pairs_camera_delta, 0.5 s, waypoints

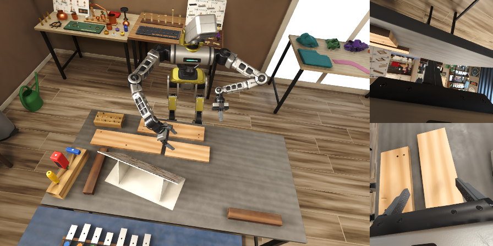R -70 109 1298, 58 56 59, -9 77 -64, 110. L 253 -20 1446, 4 99 -14, 99 -3 11, 0. Base. Camera 1921, 8 -62 -78

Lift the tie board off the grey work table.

R: position x=-6 y=+30 z=+1 rotation rx=+0.0 ry=+4.9 rz=-2.1 | L: position x=+0 y=+0 z=+0 | base forward=+0 left=+0 turn_left=+0.0
